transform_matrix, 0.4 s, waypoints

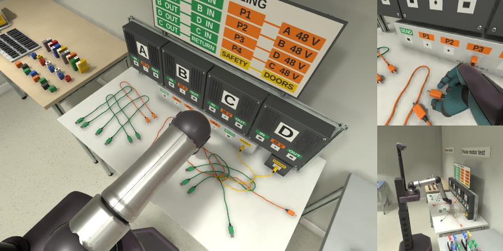R 617 187 815, -8 57 -82, 99 13 -1, 15, tips 15 26 124, 15 68 126, 7 44 74, -10 40 66, -21 39 60. Base. Camera 155 -194 1760, 46 32 -83, 60 -80 3
matrix: -0.105 0.991 -0.081 0.617 0.810 0.132 0.571 0.187 0.577 -0.005 -0.817 0.815; gripper: 0.015; thumb: 0.015 0.026 0.124; index: 0.015 0.068 0.126; middle: 0.007 0.044 0.074; ring: -0.010 0.040 0.066; little: -0.021 0.039 0.060
base: 0.000 0.000 0.000

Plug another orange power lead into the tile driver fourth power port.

matrix: -0.104 0.991 -0.080 0.616 0.811 0.131 0.570 0.188 0.576 -0.006 -0.818 0.813; gripper: 0.008; thumb: 0.015 0.030 0.124; index: 0.015 0.062 0.126; middle: 0.006 0.044 0.074
